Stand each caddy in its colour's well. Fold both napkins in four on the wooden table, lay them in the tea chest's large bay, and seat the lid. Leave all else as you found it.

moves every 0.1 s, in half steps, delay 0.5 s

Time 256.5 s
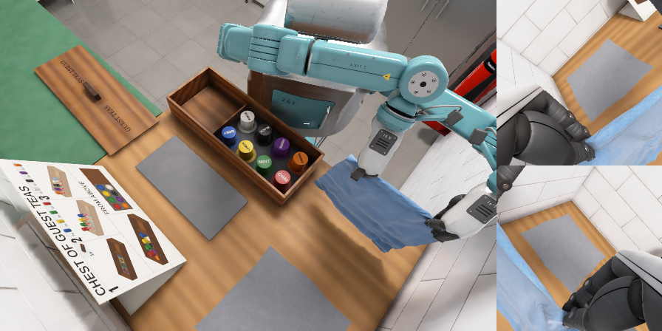C565 R569639318511599513447517417000t515541625i522550626m505549625e514603367 L601639289512599511566484573000t515457624i522450626m504452626e654634335

R497548497502498499500 L498546496
R488556488 L490554487
R485558485 L488556483
R481554482499502503500 L485554480499500503500
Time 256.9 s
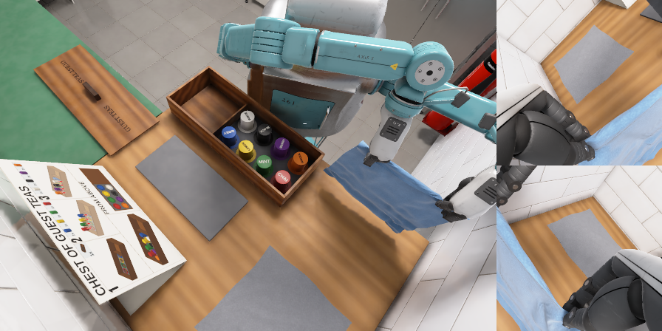C565 R577641327516597518453524415000t515541625i522550626m505549625e515602369 L609641298517597517565476572000t515457624i522449626m504452626e661633341

R480550478497506503500 L481550476497500503500
R476546476496506506500 L477548473495500504500
R472544471494508507500 L474546470493500505500
R468544468494510507500e487534475 L472544466492500508500
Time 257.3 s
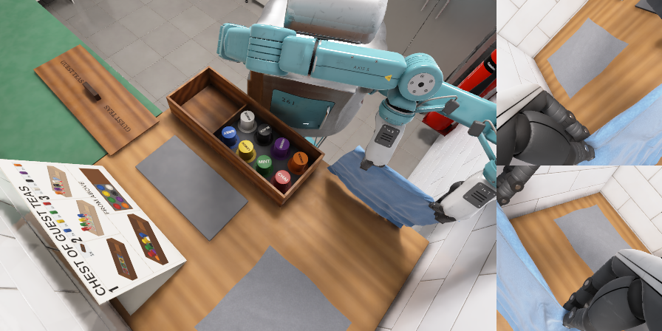C565 R576650326516597519454525415000t515541625i522550626m505549625e511605364 L608650297518597518565475572000t515457624i522449626m504452626e662638341

R468542466493510510500e488542473 L471542465491500508500
R468542466493510510500e490540476 L469542464491500508500
R468542466491510510500e489536481 L469540464491500508500
R467542464491510510500e491540480 L469540464491500508500
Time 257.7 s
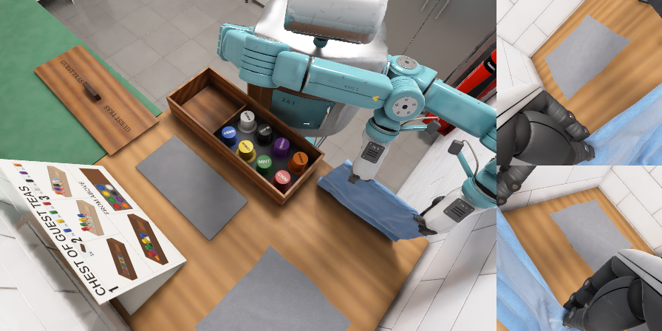C565 R572660321514598517450521416000t515541625i522550626m505549625e509609361 L603660293515598516566478572000t515457624i522450626m504452626e662642340

R467540464491508510500e494538481 L469540464491500508500
R468540466491508510500e489542481 L469540464491500508500e493508494
R468540466491506508500e488542483 L469540465489500509500e490522491
R467540464491506508500e489540485 L469540464489500509500e486530489
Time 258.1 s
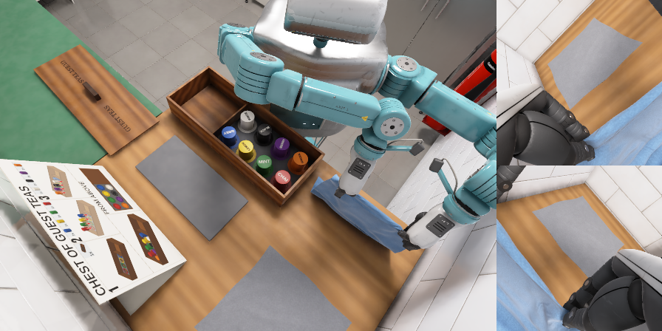C565 R565669314509599511443514419000t515541625i522550626m505549625e507617356 L597669285510599510567486573000t515457624i522450626m504452626e660646338

R463540461490506511500e490540487 L467540460490500511500
R460538459488506512500e487548486 L464536459488500512500
R460536459486504513500e485552487 L464534457486500513500
R463536460486504513500e490542491 L464536459486500513500
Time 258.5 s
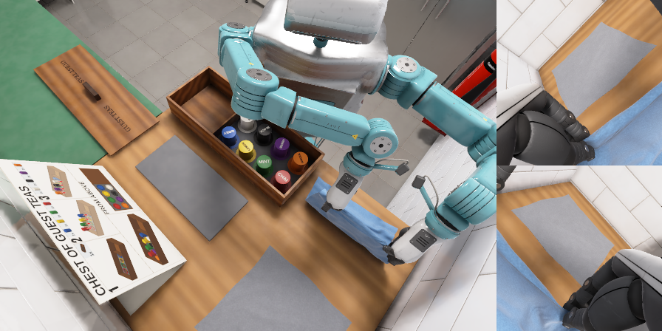C565 R558677306503600504438505422000t515541625i522550626m505549625e505626352 L590677277504600504567495574000t515457624i522450626m504452626e658649336

R463538461486504513500e492544492 L465536461485500511500
R467538464487504510500e490548493 L469536465487500510500
R471542469491504508500e489552496 L473540468489500509500
R477544477492502506500e494548496 L481542476492500508500
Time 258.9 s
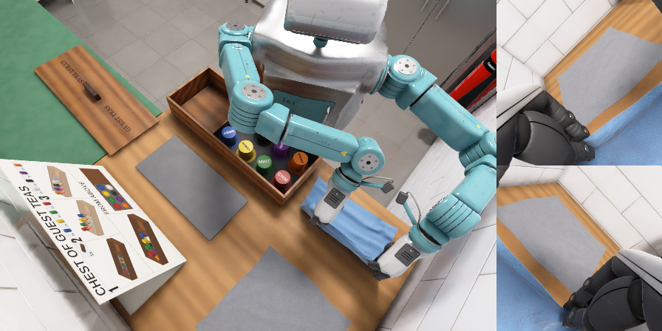C565 R550685298496600497435495424000t515541625i522550625m505549625e502635350 L582685269496600496567506574000t515457624i522450626m504452626e654655333

R485546485495502504500e496546500 L486544484495500504500
R490544491e498538501 L493542490
R493540494e498536501 L498540495
R497532497498500501500e498532501 L498530496
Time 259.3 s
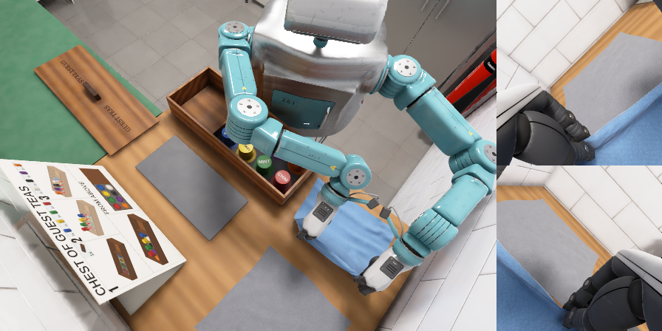C565 R543692289488599488434483427000t515541625i522550625m505549625e501645348 L575693261489598487566517573000t515457624i522450626m504452626e650660331

R498524501e498526501 L500520500
R498514501e498516501 L502510499
hold
hold
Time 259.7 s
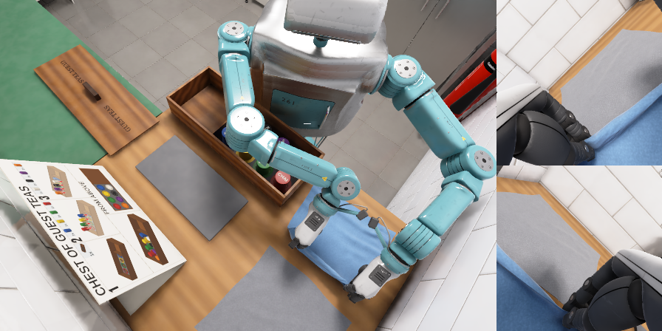C565 R540701286486598486434480428000t515541625i522550625m505549625e501653348 L572702258486598484566521572000t515457624i522450626m504452626e648664331

hold
hold
Rt505537479i496475486m500489493 Lt505466481i497524487m501512492
Rt503524489i498485493m500495496 Lt503479490i498514493m501506495
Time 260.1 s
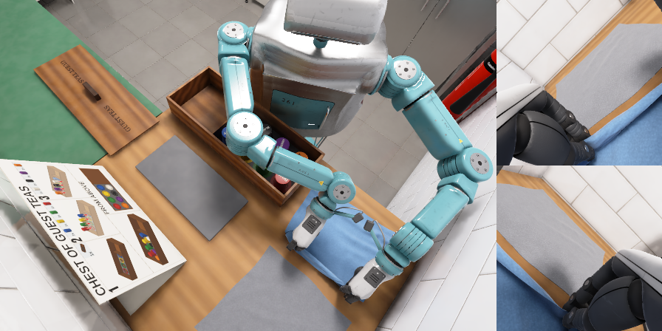C565 R540705286485598485434479428000t515541625i522550625m505549625e500657348 L572705257486598484566521572000t515457624i522450626m504452626e648665331

Rt501502498i499506501m499506500 Lt501500498i500495500m500493499
R500502500t500500499i500503500m499504501 L500500500t500502500i500498500m500496500
R500502500500498500500t501494500i502507499m499510501 Lt499509501i498493500m499491500
R502500499t501496500i502503498m499505500 L498500501501500502500t499507501i497497499m499494500
Rt501492500i501508499m500507500 Lt499511501i498491499m500491500
Rt500497500i500503500m500502500 Lt500502500i499498500m500498500
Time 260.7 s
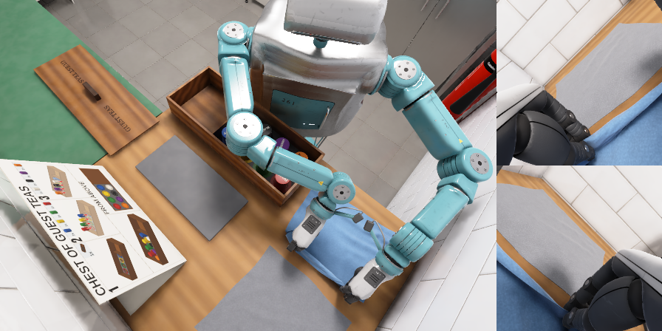C565 R540705286485598485434479428000t514541625i519552626m505550624e500657348 L572706257486598484566521572000t516457624i524448626m505450625e648665331

Rt500493500i499507501m500506500 Lt500506500i501494500m500495500
Rt500494500m500505500 Li501495500m500495500
Rm500505500
Ri500502500 Lt500502500m500498500
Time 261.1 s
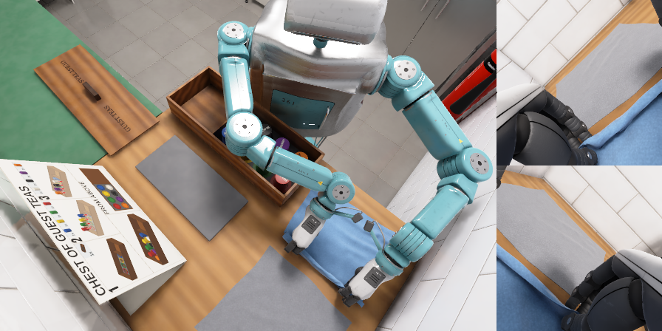C565 R540706286485598485434479428007t515536624i522558624m504558625e500657348 L572706257486598484566521572009t515465624i520442625m504441625e648665331

hold
hold
hold
R499494498t500499500i500501500m500501500 L498492501502500499500t500502500i500499500m500499500
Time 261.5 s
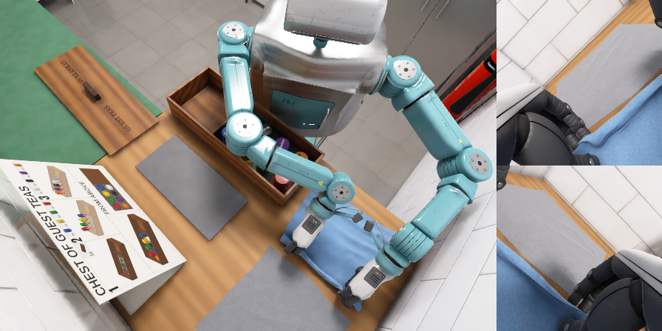C565 R540706286486598485434479428020t515529624i521565625m504565625e500657348 L572706257486598484566521572020t515471624i521435625m504435625e648665331

R500484500501500497500t500497500i500503500m500503500 L498484501503500497500t500503500i500498500m500497500
R501474502504500494500t500496500i500503500m500503500 L500474500505500496500t500504500i500497500m500496500
R502470504506500493500t500497500 L503468501507500495500m500498500
R501466506508500494500t500495500i500504500m500504500 L504464505508500492500t501505500i500495500m500496500
R502464510508500494500t500498500i500503500m500503500 L507464506508500492500t501503500i500497500m500498500
R507466516508500492500t500495500i500506500m500506500e493470499 L514468511508500492500t500506500i500495500m500494500
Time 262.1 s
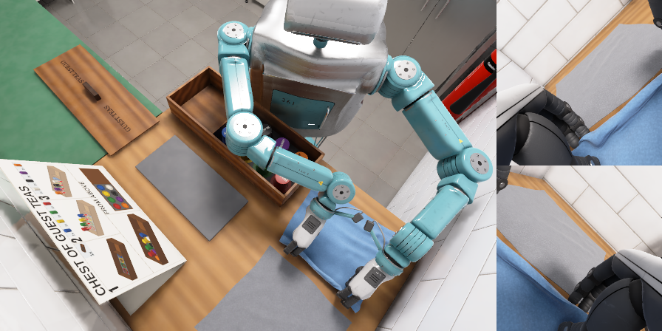C565 R540705286486598485434479428023t515528624i521566625m504566625e500656348 L571705258486598485566520572023t515472624i521434625m504434625e648665330

R515472524508500492500t500498500i500502500m500502500e496466500 L521472517509500492500t500502500i500498500m500498500
R523476538508500492500t500494500i500505500m500505500e500468500 L532474528509500492500t500506500i500495500m500494500
R530478548508500492500t500497500i500502500m500502500e503466501 L540478537508500494500t500502500i500498500m500498500
R533482549508500494500t500495500i500505500m500505500e508466503 L544484540508500494500t500505500i500495500m500495500
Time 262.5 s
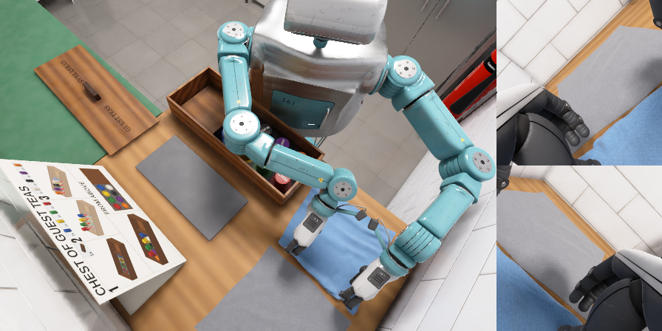C565 R541698287490599490433486427032t515523624i521570625m504570625e498652348 L572698258491599490567514573032t515477624i521430625m504430625e646661329

R530488544508500494500t500498500i500502500m500502500e512468503 L540490537507500495500t500502500i500498500m500498500
R523494533t500497500i500503500m500503500 L530494528505500496500t500503500i500497500m500497500
R516496526504500498500 L522496521503500497500t500502500
R508498514 L511498510
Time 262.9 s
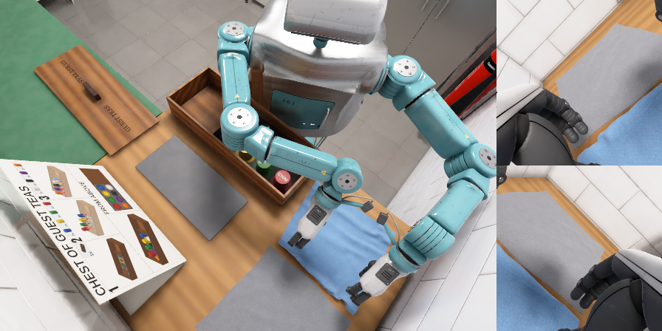C565 R544692294496600495433494426041t515519624i521575625m504575625e498645348 L578692263496600496567506574041t515481624i521425625m504425625e650657331

L503500503502500499500
L500500500
hold
R500502500t500499500 L500500500i500499500
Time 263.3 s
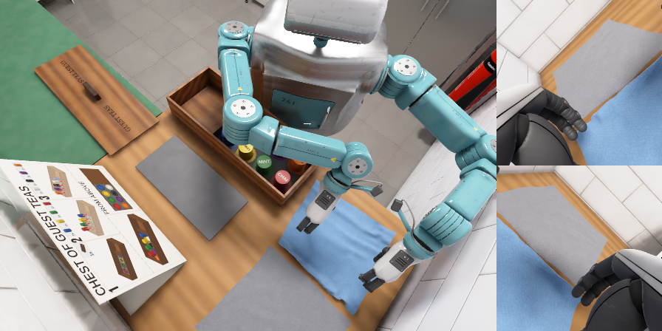C565 R550690302500600499433499426048t515516624i521578625m504578625e500641348 L585690270500600499567501574048t515484624i521422625m504422625e656655335

R500510500499496498500 L503508503500496500500
R499518498501492497500i500501500m500501500 L506518508500492500500t500501500m500499500
R499528498502490499500 L509528511500490500500
R499536498500488500500 L510536513500490500500
